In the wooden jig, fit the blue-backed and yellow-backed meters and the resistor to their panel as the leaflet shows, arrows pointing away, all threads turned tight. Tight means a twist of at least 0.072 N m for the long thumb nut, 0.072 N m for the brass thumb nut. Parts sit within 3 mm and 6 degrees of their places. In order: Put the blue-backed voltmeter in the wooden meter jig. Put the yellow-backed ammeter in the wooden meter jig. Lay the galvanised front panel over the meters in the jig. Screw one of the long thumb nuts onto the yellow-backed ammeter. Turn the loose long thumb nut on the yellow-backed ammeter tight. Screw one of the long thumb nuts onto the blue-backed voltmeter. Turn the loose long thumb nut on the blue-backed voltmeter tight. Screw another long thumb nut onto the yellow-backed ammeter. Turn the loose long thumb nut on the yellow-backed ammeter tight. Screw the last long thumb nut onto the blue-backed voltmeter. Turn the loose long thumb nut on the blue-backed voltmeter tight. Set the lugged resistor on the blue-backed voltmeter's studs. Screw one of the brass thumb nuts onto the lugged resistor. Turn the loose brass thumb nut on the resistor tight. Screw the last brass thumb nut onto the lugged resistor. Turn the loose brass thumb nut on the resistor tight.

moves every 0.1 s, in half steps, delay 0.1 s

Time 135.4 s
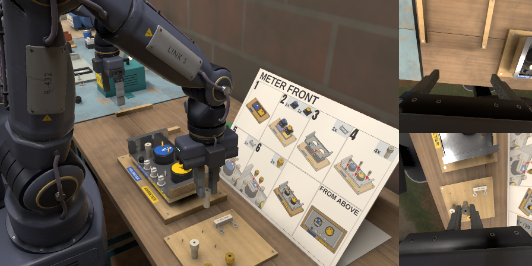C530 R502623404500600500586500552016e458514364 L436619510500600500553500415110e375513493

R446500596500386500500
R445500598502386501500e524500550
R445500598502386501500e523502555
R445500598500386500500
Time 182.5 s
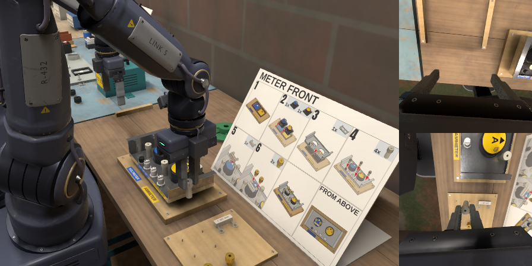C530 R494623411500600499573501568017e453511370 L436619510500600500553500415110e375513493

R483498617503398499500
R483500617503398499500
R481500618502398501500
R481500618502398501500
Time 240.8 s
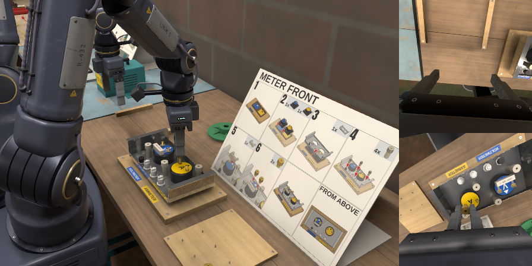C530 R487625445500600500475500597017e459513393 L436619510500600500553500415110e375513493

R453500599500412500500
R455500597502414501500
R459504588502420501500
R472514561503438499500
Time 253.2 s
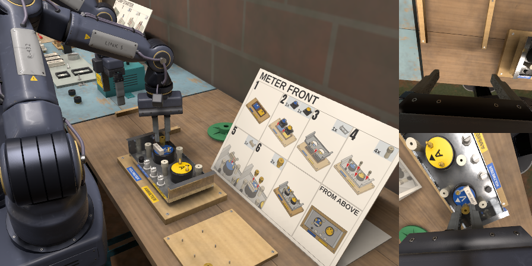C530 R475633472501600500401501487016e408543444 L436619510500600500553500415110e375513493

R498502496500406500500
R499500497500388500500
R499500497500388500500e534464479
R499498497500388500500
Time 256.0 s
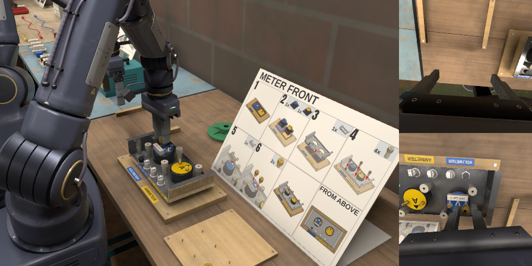C530 R475634472500600500429500570024e465522415 L436619510500600500553500415110e375513493

R499500497500468500500
hold
R498498499500498500500
hold
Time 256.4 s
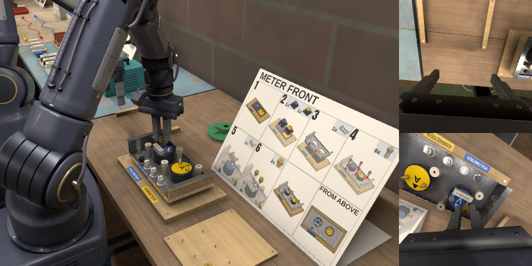C530 R475634472500600500410500543016e469523413 L436619510500600500553500415110e375513493

hold
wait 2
R499498497500546500500e477492509
R499500497500592500500
R498500499500614500500
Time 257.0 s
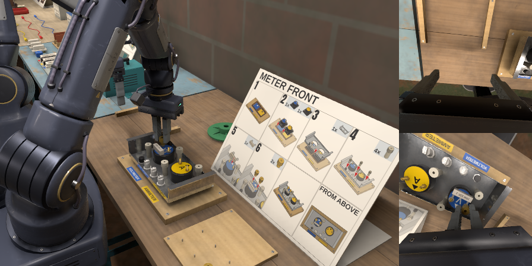C530 R475634472500600500415500552016e467523414 L436619510500600500553500415110e375513493

R498500499500614500500
R497500498500614500500e458494519
R497500498500614500500
R498500499500616500500
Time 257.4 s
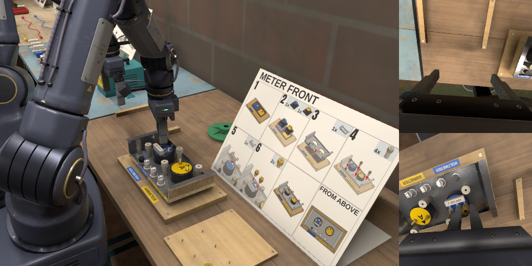C530 R475634472500600500479500598016e459521417 L436619510500600500553500415110e375513493

R498500499500616500500e456500521
R498500499500614500500
R498500499500618500500
R498500499500616500500e452506523
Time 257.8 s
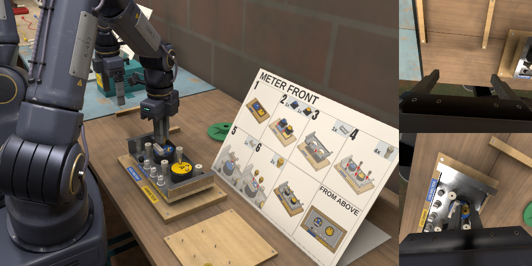C530 R475634472500600500558500582016e450520421 L436619510500600500553500415110e375513493

R498502499500614500500
R498502499500614500500
R498502499500616500500e453512526
R498502499500616500500
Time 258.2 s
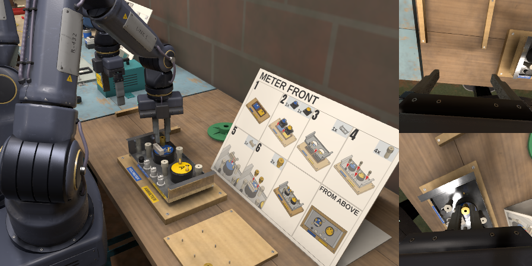C530 R475634472500600500599500513016e441521425 L436619510500600500553500415110e375513493

R498502499500614500500e452518528
R498502499500614500500
R498502499500614500500e452524528
R498502499500616500500
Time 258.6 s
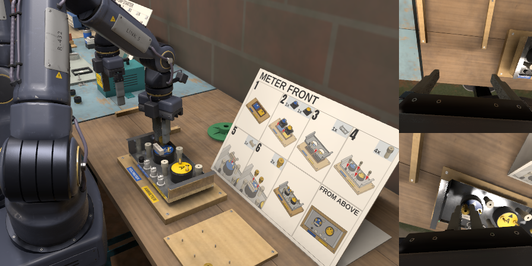C530 R475634472500600500577500436016e431525430 L436619510500600500553500415110e375513493

R498502499500616500500e453530529
R498502499500616500500
R498502499500616500500e456534528
R498502499502616501500
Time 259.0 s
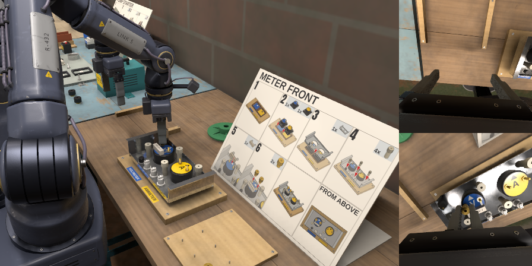C530 R475634472500600500505500400016e422530435 L436619510500600500553500415110e375513493

R497502498500616500500e459538528
R497502498500614500500
R497502498500614500500e466542525
R497502498500614500500
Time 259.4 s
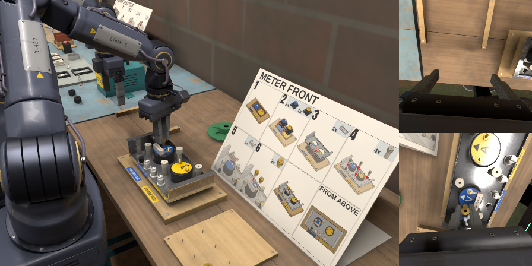C530 R475634472500600500423500436016e411539442 L436619510500600500553500415110e375513493

R497502498500604500510e474540521
R497502498500558500509
R497502498500498500500
R499502497500442500500
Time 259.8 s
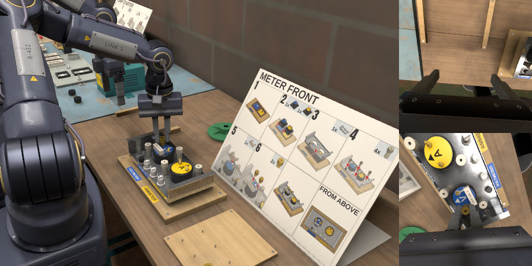C530 R475634472500600500401500487021e408544444 L436619510500600500553500415110e375513493

R501500496500408500500e525470485
R501498496500392500500
R501498496500388500500e531466480
R499498497500386500500
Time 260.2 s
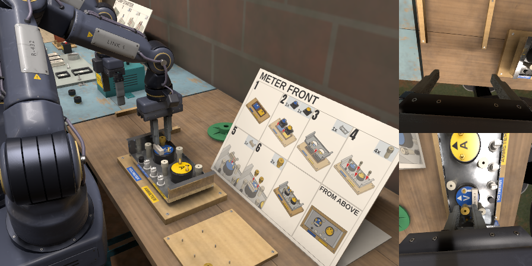C530 R474634472500600500422500437025e412539441 L436619510500600500553500415110e375513493

R499498497500386500500
R499498497500388500500e539466478
R499498497500388500500
R498498499500390500500
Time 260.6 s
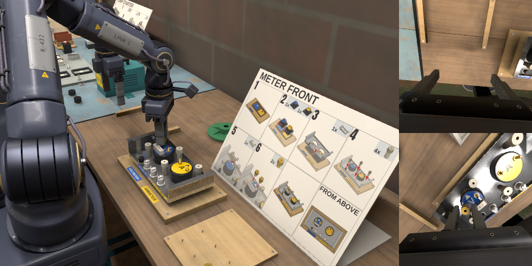C530 R475634472500600500492500400025e420531437 L436619510500600500553500415110e375513493

R499498497500390500500e541476475
R499498497500386500500
R499498497500386500500
R501496498500388500500e545480477
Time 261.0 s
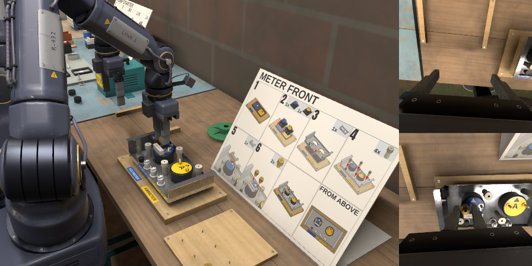C530 R474634472500600500573500432025e431525430 L436619510500600500553500415110e375513493

R501498498500388500500
R498498499500386500500
R499498497500390500500
R499498497500388500500e542490478
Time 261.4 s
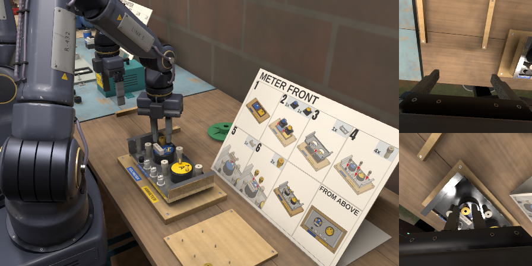C530 R475634472500600500600500495025e439522427 L436619510500600500553500415110e375513493

R499498497500388500500
R499498497500388500500
R499498497500386500500e542496481
R499498497500386500500
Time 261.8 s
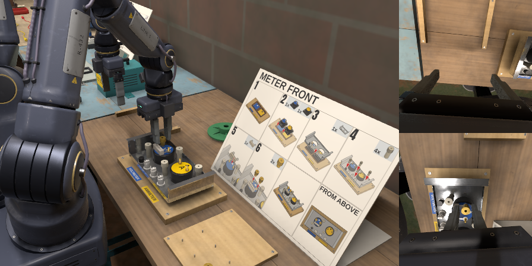C530 R475634472500600500573500568025e448521422 L436619510500600500553500415110e375513493

R498500499500388500500
R499498497502388501500
R499498497502390501500e539504483
R499498497500390500500
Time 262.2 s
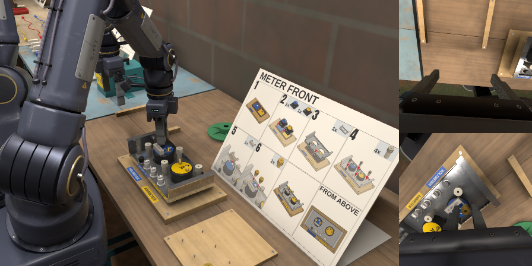C530 R475634472500600500500500600025e457521418 L436619510500600500553500415110e375513493

R498498499500388500500
R501498498500388500500
R501498498500394500475e534508487
R498500499500430500500
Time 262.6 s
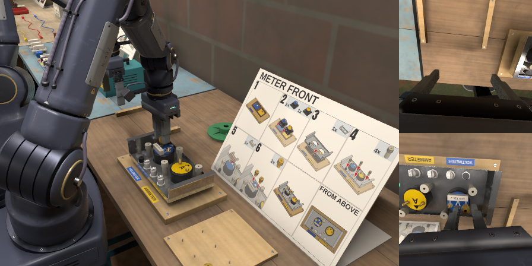C530 R475633472500600500429500570025e465522414 L436619510500600500553500415110e375513493

R497500498500466500500
R498500496500490500500
R499498497
hold
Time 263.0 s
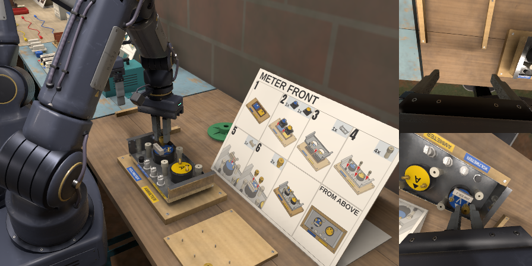C530 R475634472500600500410500543016e468523413 L436619510500600500553500415110e375513493

hold
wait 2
R499498497500546500500
R499500497500592500500
R499500497500614500500e460490516
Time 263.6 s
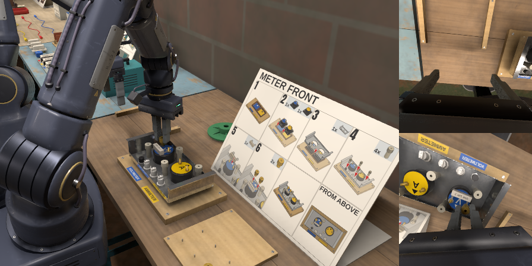C530 R475634472500600500420500561016e467522414 L436619510500600500553500415110e375513493

R499500497500614500500
R499500497501614498500
R499500497501614498500
R499500497500616500500e454498521
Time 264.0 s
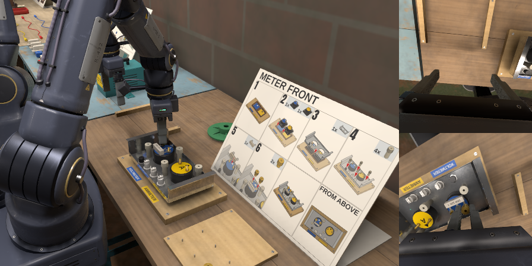C530 R475634472500600501490499600016e459521417 L436619510500600500553500415110e375513493

R499500497500614500500
R499500497500614500500
R499500497500616500500
R499500497500616500500e453506526
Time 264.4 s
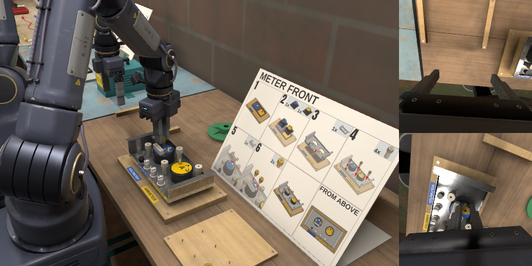C530 R475634472500600501567500575016e450520421 L436619510500600500553500415110e375513493

R498500499500612500500
R498500499500614500500
R497500498500616500500
R498502496500614500500e450516526
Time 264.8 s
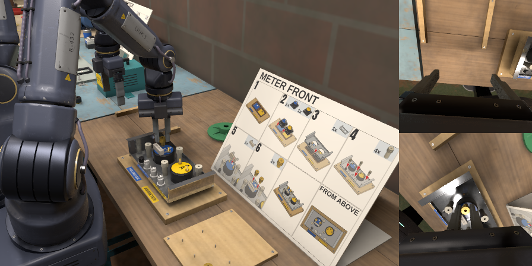C530 R475634472500600501600500502016e441521425 L436619510500600500553500415110e375513493

R499502497500614500500
R499502497500616500500
R499502497499614502500e452524528
R497502498500614500500
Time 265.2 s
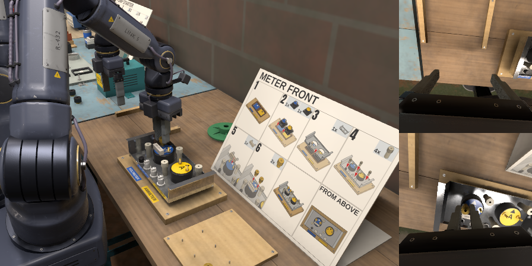C530 R475634472500600501570500429016e431525430 L436619510500600500553500415110e375513493

R498502499500616500500
R498502499500614500500e456532528
R499502497500614500500
R499502497500614500500
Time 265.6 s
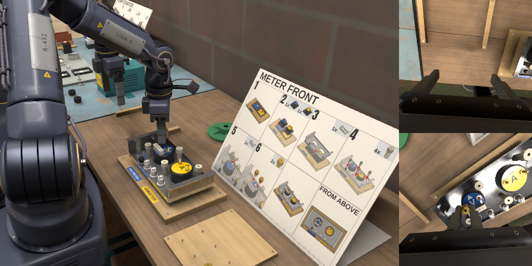C530 R475634472500600500496500400016e421530436 L436619510500600500553500415110e375513493

R499502497500616500500e459538528
R499502497500614500500
R499502497500616500500
R499502497500614500500e468542522
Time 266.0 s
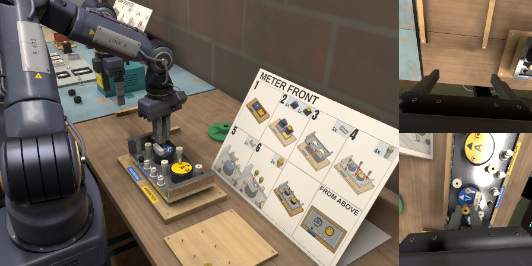C530 R475634472500600500424500435016e413538441 L436619510500600500553500415110e375513493

R498502496500606500510
R498502496500558500509
R498502496500500500500
R498502496500444500500e512484494
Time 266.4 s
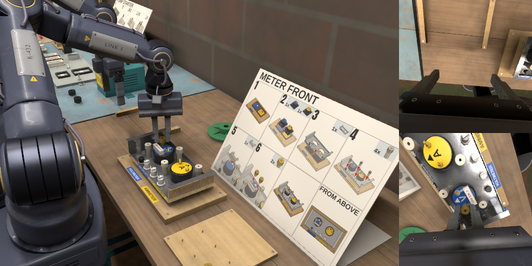C530 R475634472500600501401500486025e408544444 L436619510500600500553500415110e375513493

R499498497500406500500
R499498497500390500500
R499498497500386500500e532464478
R499498497500386500500
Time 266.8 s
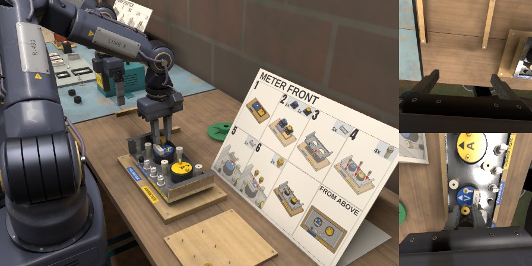C530 R474634472500600500428500430025e412539441 L436619510500600500553500415110e375513493

R499498497500386500500
R501498498501386498500e538466477
R499498497501388498500
R499498497500388500500
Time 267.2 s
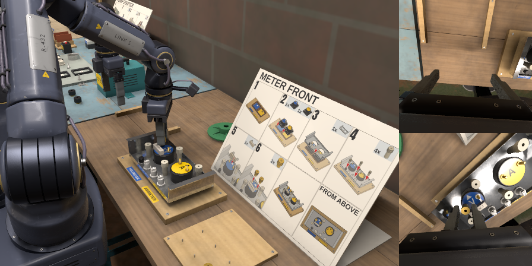C530 R475634472500600501502501400025e420532437 L436619510500600500553500415110e375513493

R499498497500388500500e545474477
R499498497500388500500
R499498497500388500500
R501498498500388500500e545482477
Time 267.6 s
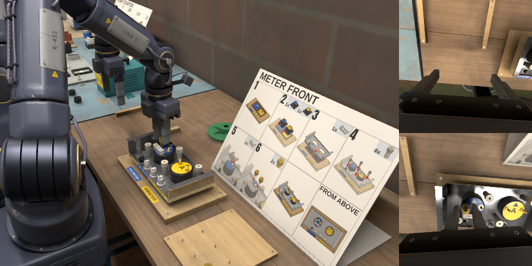C530 R475634472500600500573500432025e428526432 L436619510500600500553500415110e375513493

R498498499500386500500
R498500499500386500500
R499498497500390500500
R499498497500390500500e544490479
